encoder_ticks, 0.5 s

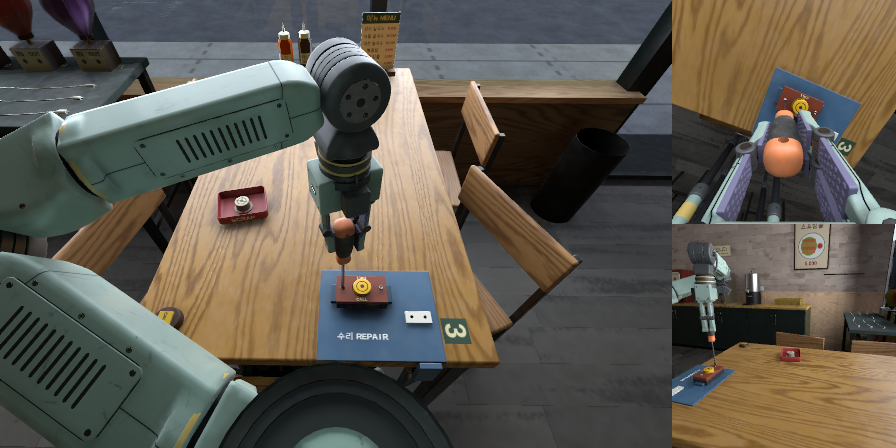R joints -69 105 67 133 63 96 -90, 537 -11 202, 0 0 -100, 36 -93 0, 30. Torso joints 602. Base. Head 0 50. Camera 233 0 597, 64 0 -77, 0 -100 0
1260,3240,2809,3567,2767,3135,1024,30,602,0,0,2048,2048,2616

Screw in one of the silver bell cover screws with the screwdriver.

1276,3209,2804,3563,2784,3165,1733,22,602,0,0,2048,2048,2616
